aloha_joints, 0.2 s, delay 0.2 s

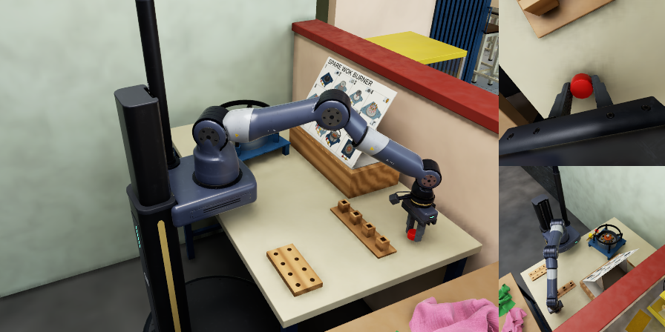R joints 40 80 37 -1 63 -30, 544 -416 24, -1 0 -100, 18 98 -1, 34. Torso joints 583. Base. Camera -406 -1148 965, 39 76 -53, 88 -47 -2
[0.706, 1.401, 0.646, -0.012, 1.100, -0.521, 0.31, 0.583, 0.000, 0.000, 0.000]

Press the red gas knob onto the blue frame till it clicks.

[0.645, 1.148, 1.103, -0.014, 0.898, -0.456, 0.00, 0.583, 0.000, 0.000, 0.000]
